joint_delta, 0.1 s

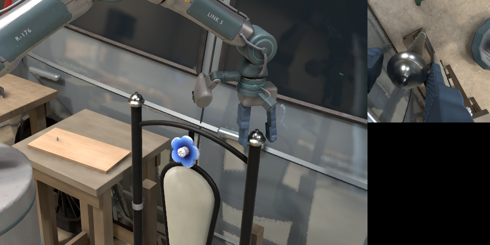R joints 63 50 73 0 57 -86, 339 -597 994, 0 1 -100, -39 92 1, 58. Torso joints 261. Base. Camera -802 -616 1623, 88 14 -46, 17 -99 3

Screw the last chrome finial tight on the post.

R510504493495503198500 B500500500
